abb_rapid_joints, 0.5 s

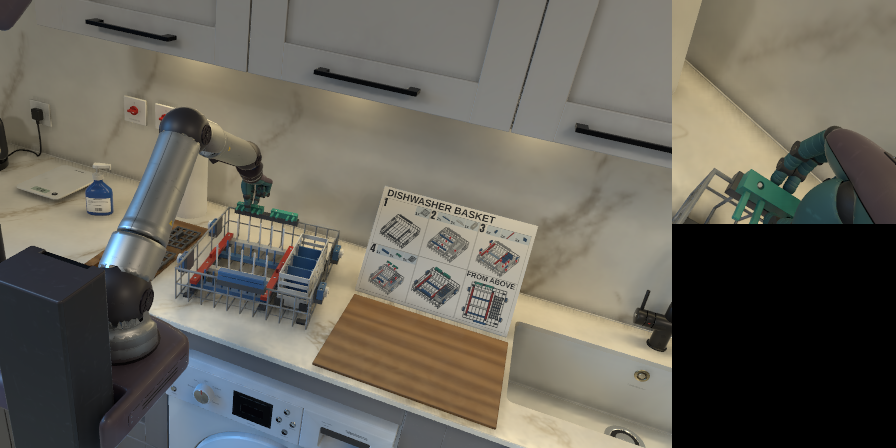R joints -7 50 -5 67 12 26 -11, 754 79 120, 1 1 -100, 99 13 1, 23, tips 14 27 124, 24 66 125, 7 66 125, -10 43 56, -22 41 51. Torso joints 784. Base. Camera -634 -571 900, 85 23 -47, 33 -94 13
MoveAbsJ [-7.1,49.9,-4.5,66.9,11.8,25.8,-10.8], vmax, fine, tool0;
g_MoveTo 23.4;
Set_thumb [14.5,27.4,124.2];
Set_index [23.7,65.7,125.1];
Set_middle [6.6,66.1,125.2];
Set_ring [-10.1,42.7,56.0];
Set_little [-21.7,41.5,50.9];
Set_torso [783.8];
Set_base [0.0,0.0,0.0];

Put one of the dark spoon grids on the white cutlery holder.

MoveAbsJ [-7.2,49.0,-4.7,66.8,11.7,26.7,-10.6], vmax, fine, tool0;
g_MoveTo 25.2;
Set_thumb [14.6,26.4,124.2];
Set_index [23.7,66.5,125.1];
Set_middle [6.6,66.9,125.2];
Set_ring [-10.0,41.0,62.8];
Set_little [-21.0,39.7,57.0];
Set_base [0.0,-0.1,0.0];
